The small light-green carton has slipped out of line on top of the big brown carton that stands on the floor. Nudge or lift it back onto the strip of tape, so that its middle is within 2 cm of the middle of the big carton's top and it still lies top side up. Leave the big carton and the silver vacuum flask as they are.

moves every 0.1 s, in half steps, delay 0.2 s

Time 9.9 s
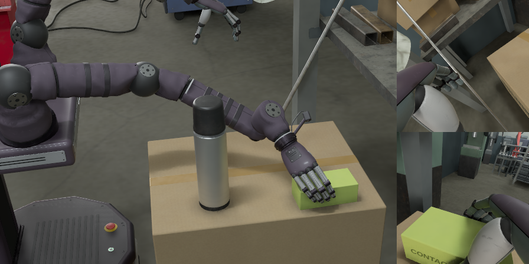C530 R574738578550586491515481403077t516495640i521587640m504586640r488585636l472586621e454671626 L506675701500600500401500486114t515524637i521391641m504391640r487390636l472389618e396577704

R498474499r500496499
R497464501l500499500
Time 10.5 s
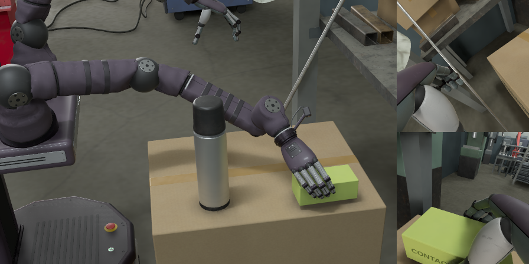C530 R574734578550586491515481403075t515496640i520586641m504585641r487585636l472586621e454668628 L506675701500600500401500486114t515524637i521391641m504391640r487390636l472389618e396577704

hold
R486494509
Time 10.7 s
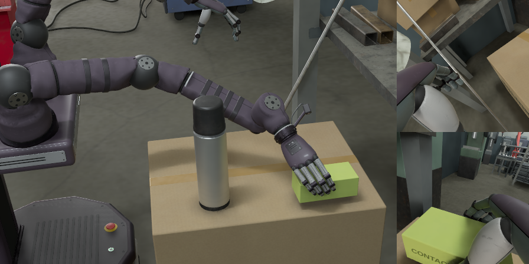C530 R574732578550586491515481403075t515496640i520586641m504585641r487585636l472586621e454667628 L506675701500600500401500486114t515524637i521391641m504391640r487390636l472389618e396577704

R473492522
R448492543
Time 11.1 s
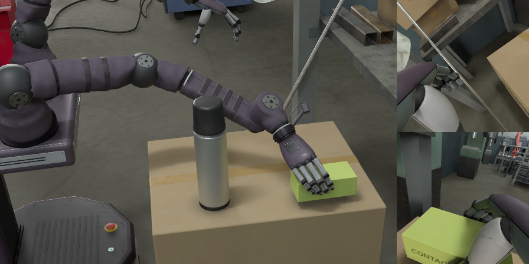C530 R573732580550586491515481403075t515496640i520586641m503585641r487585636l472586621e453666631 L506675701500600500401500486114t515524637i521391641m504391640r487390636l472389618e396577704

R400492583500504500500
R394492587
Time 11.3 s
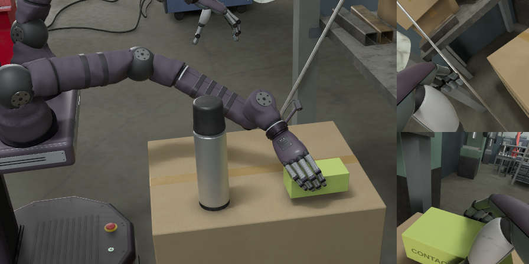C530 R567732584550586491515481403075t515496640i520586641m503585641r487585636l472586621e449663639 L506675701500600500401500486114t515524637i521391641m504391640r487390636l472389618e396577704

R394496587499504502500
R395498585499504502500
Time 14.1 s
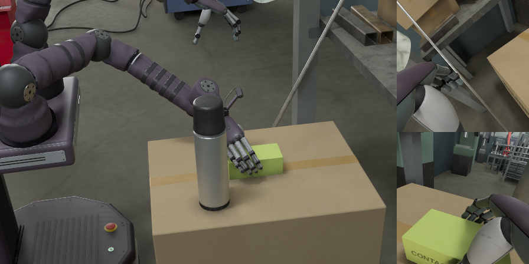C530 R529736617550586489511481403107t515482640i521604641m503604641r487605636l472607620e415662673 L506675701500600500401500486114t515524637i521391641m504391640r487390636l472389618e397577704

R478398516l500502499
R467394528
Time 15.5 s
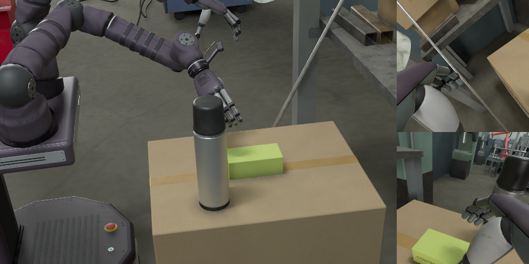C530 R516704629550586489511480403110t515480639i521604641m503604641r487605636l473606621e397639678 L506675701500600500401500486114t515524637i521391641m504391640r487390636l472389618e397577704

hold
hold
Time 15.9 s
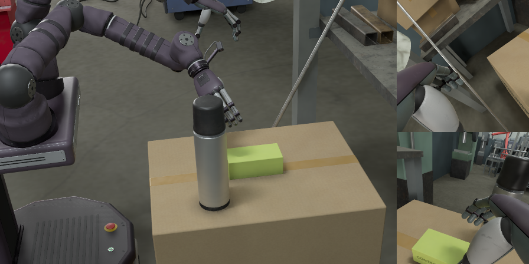C530 R516704629550586489511481403110t515480639i521604641m503604641r487605636l473606621e397639678 L506675701500600500401500486114t515524637i521391641m504391640r487390636l472389618e397577704

done
